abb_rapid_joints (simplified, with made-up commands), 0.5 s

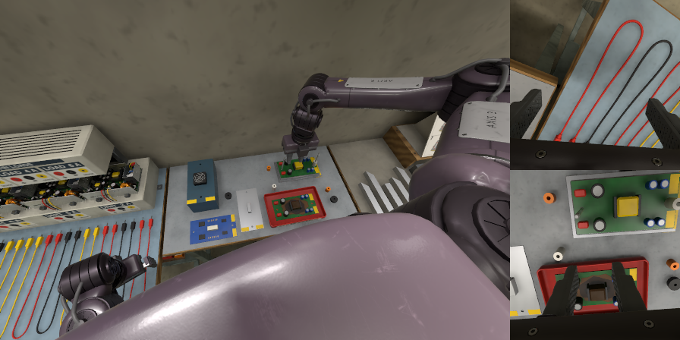R joints 92 65 -111 105 -71 -4 -38, 432 -326 172, 0 0 -100, -23 -97 0, 35. L joints -40 11 2 137 11 -92 5, 278 289 132, 10 15 -98, -18 97 13, 110. Torso joints 870. Base. Camera 117 -28 747, 49 -21 -85, -39 -92 0
T_ROB_R: MoveAbsJ [91.9,64.8,-110.7,104.8,-71.5,-4.3,-37.7], v10, fine, tool0;
T_ROB_R: g_MoveTo 34.8;
T_ROB_L: MoveAbsJ [-39.9,11.3,1.8,137.0,11.1,-91.7,5.3], v10, fine, tool0;
T_ROB_L: g_MoveTo 110.0;
Set_torso [870.4];
Set_base [0.0,0.0,0.0];

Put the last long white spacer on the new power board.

T_ROB_R: MoveAbsJ [82.0,53.1,-111.4,103.2,-63.7,-10.9,-28.5], v300, fine, tool0;
T_ROB_L: MoveAbsJ [-40.0,11.3,1.8,137.1,11.1,-91.6,5.4], v10, fine, tool0;
